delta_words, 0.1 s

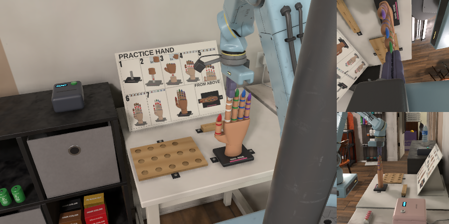R 165 364 710, 1 100 -4, 29 -4 -96, 1. Base. Camera 608, -2 51 86, 100 3 0

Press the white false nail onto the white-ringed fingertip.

R up 2 close 1 B500500500
